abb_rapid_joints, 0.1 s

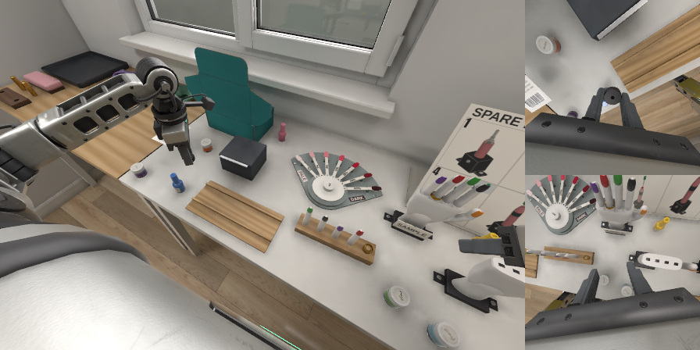R joints 49 73 -49 138 69 -83 43, 366 -240 210, 35 12 -93, 31 -95 0, 50. L joints 19 66 -17 111 -111 101 -23, 372 383 141, 0 0 -100, -75 -66 0, 29. Torso joints 463. Base. Head 26 50. Camera 109 33 531, 57 28 -77, 43 -90 0
T_ROB_R: MoveAbsJ [49.3,72.9,-49.2,138.2,68.9,-82.9,42.6], vmax, fine, tool0;
T_ROB_R: g_MoveTo 49.9;
T_ROB_L: MoveAbsJ [18.5,65.5,-16.6,110.6,-110.6,101.3,-22.5], vmax, fine, tool0;
T_ROB_L: g_MoveTo 28.9;
Set_torso [463.4];
Set_base [0.0,0.0,0.0];
Set_head [25.7,50.5];

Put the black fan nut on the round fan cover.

T_ROB_R: MoveAbsJ [49.1,73.0,-49.3,138.2,68.6,-82.6,42.5], vmax, fine, tool0;
T_ROB_L: MoveAbsJ [29.1,61.0,-27.4,110.3,-112.1,103.0,3.7], vmax, fine, tool0;
T_ROB_L: g_MoveTo 0.0;
Set_torso [465.0];
Set_head [25.6,50.5];
